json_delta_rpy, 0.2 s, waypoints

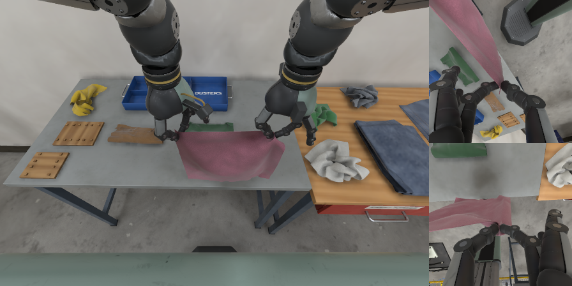R 385 -145 329, 1 -1 -100, 1 -100 1, 0, tips 0 -11 143, 23 88 141, 0 5 144, -23 78 145. L 385 86 330, 1 0 -100, -79 61 0, 0, tips 0 9 144, 23 -77 146, 0 -7 146, -23 -78 145. Base. Head 0 54. Camera 110 -1 667, 59 0 -81, 0 -100 0

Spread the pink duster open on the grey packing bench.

{"right": {"position": {"x": 13.3, "y": -0.1, "z": -5.3}, "rotation": {"roll": 0.0, "pitch": 0.8, "yaw": -0.1}, "thumb": {"thumb_x": 0.0, "thumb_y": 11.6, "thumb_z": -5.2}, "index": {"index_x": 0.0, "index_y": 1.6, "index_z": -0.7}, "middle": {"middle_x": 0.0, "middle_y": -15.7, "middle_z": -8.0}, "ring": {"ring_x": 0.0, "ring_y": 0.2, "ring_z": 0.0}}, "left": {"position": {"x": 13.3, "y": 0.0, "z": -5.4}, "rotation": {"roll": 0.0, "pitch": 0.8, "yaw": 0.1}, "thumb": {"thumb_x": 0.0, "thumb_y": -11.7, "thumb_z": -5.2}, "index": {"index_x": 0.0, "index_y": -0.4, "index_z": -0.6}, "middle": {"middle_x": 0.0, "middle_y": 20.7, "middle_z": -11.0}, "ring": {"ring_x": 0.0, "ring_y": -0.4, "ring_z": 0.1}}, "base": {"forward": 0.6, "left": 0.0, "turn_left": 0.0}, "head": {"pan": -0.1, "tilt": 0.0}}
